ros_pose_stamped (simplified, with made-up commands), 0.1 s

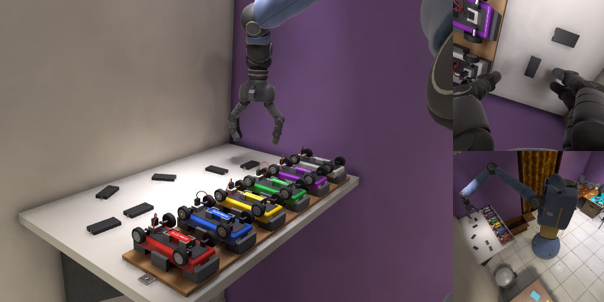R 225 -1057 906, -1 0 -100, 93 -37 0, 99, tips 0 -66 177, 15 55 178, -15 56 178. Base. Camera 356 109 1231, -4 -95 -31, -100 3 3
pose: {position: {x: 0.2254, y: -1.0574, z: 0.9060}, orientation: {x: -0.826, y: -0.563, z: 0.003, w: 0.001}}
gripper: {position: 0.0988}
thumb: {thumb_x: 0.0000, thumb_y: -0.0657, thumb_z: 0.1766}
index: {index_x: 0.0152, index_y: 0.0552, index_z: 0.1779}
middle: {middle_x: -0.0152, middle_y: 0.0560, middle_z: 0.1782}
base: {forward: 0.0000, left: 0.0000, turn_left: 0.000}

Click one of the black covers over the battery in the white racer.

pose: {position: {x: 0.2332, y: -1.0660, z: 0.8762}, orientation: {x: -0.889, y: -0.458, z: 0.004, w: -0.002}}
gripper: {position: 0.0803}
thumb: {thumb_x: 0.0000, thumb_y: -0.0567, thumb_z: 0.1766}
index: {index_x: 0.0152, index_y: 0.0432, index_z: 0.1729}
middle: {middle_x: -0.0152, middle_y: 0.0440, middle_z: 0.1752}
